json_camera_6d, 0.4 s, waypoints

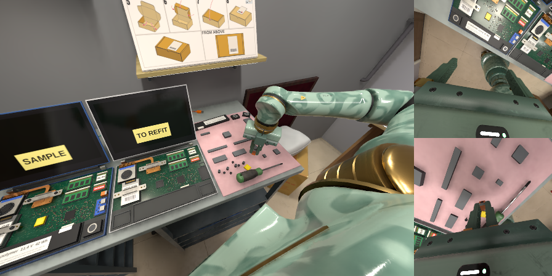R 184 49 535, 0 70 72, 92 28 -27, 12. L -415 136 155, 0 69 72, 81 -42 41, 110. Base. Head -36 46. Camera 478, 0 -69 -72
{"right": {"position": [0.184, 0.049, 0.535], "rotation": [0.386, -0.663, 0.642, 0.923, 0.278, -0.268], "gripper": 0.012}, "left": {"position": [-0.415, 0.136, 0.155], "rotation": [-0.588, -0.582, 0.562, 0.809, -0.423, 0.408], "gripper": 0.110}, "base": [0.000, 0.000, 0.000], "head": [-0.627, 0.803]}

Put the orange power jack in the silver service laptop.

{"right": {"position": [0.088, 0.051, 0.517], "rotation": [0.721, -0.498, 0.481, 0.692, 0.518, -0.503], "gripper": 0.000}, "left": {"position": [-0.416, 0.136, 0.155], "rotation": [-0.587, -0.582, 0.562, 0.809, -0.423, 0.408], "gripper": 0.110}, "base": [0.000, 0.000, 0.000], "head": [-0.624, 0.803]}
